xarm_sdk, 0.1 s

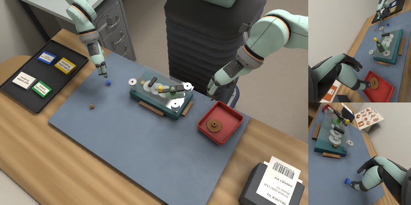R 441 -204 910, 0 0 -100, 70 72 0, 17, tips 13 19 104, 13 60 105, 6 37 62. L 368 192 990, 0 0 -100, -88 48 0, 40, tips 13 -13 105, 18 -65 105, 3 -65 105. Base. Camera 738 277 1558, -37 -34 -86, -55 83 -10
right.set_servo_cartesian([440.7, -203.6, 910.0, 179.9, -0.1, 135.7])
right.set_gripper_position(176)
right.move_thumb(12.8, 18.9, 104.4)
right.move_index(13.2, 59.7, 105.1)
right.move_middle(5.6, 36.7, 61.7)
left.set_servo_cartesian([367.8, 191.6, 989.7, -180.0, -0.2, -118.4])
left.set_gripper_position(424)
left.move_thumb(13.0, -12.5, 104.8)
left.move_index(17.6, -65.4, 105.4)
left.move_middle(3.3, -65.3, 105.2)
base.move(0.0, 0.0, 0.0)

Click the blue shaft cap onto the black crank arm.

right.set_servo_cartesian([440.5, -203.4, 909.5, 180.2, -0.6, 136.2])
right.set_gripper_position(194)
right.move_thumb(12.8, 16.9, 104.4)
right.move_index(13.2, 61.7, 105.1)
right.move_middle(5.6, 36.5, 61.5)
left.set_servo_cartesian([367.7, 191.8, 989.7, -180.0, -0.2, -118.4])
left.set_gripper_position(427)
left.move_thumb(13.3, -12.7, 104.8)
left.move_index(17.6, -65.9, 105.4)
left.move_middle(2.8, -65.4, 105.1)
